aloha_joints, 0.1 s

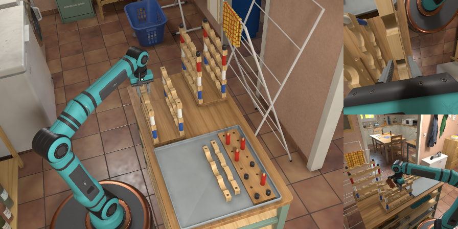R joints -56 -15 101 0 93 -53, 309 365 1079, 0 0 -100, -95 -33 0, 39. Base. Camera 610 -987 2300, -9 70 -71, 100 4 -8
[-0.975, -0.253, 1.765, -0.003, 1.627, -0.927, 0.35, 0.000, 0.000, 0.000]

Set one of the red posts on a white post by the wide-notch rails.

[-0.967, -0.242, 1.694, -0.003, 1.688, -0.936, 0.35, 0.000, 0.000, 0.000]
